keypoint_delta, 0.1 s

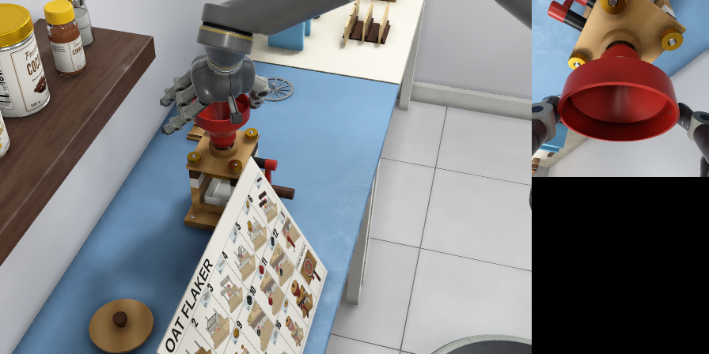R -92 840 1127, -11 88 46, -97 0 -23, 105, tips 0 -67 176, 30 106 172, 0 61 178, -30 99 175. Base. Camera 1098, 0 67 74, 100 1 0

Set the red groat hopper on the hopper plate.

R500508500485500496514500503t500520500i500504497m500469497r500500500 B500500500
